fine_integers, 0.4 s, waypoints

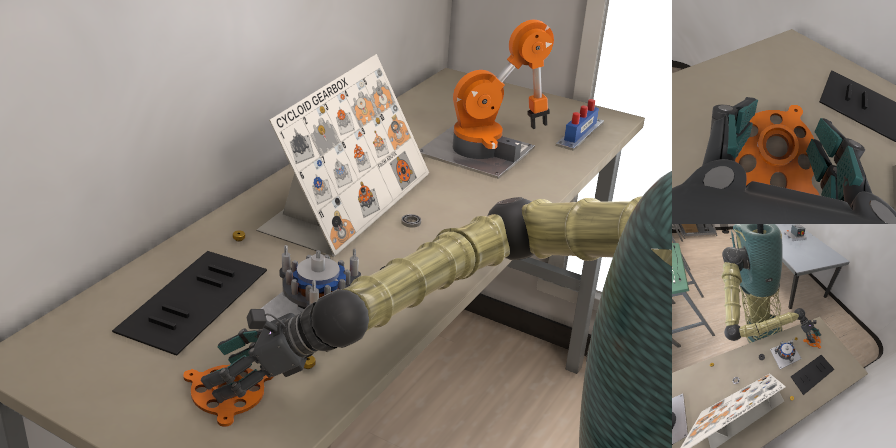R 733 173 894, 74 35 -58, 43 -91 0, 76. Base. Camera -121 1034 1888, 51 -69 -51, -80 -60 1
73285,17299,89365,-25607,-5714,-13282,7586,0,0,0

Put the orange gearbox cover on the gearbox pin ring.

73299,17283,88832,-25598,-5726,-13287,7588,-2,0,-4
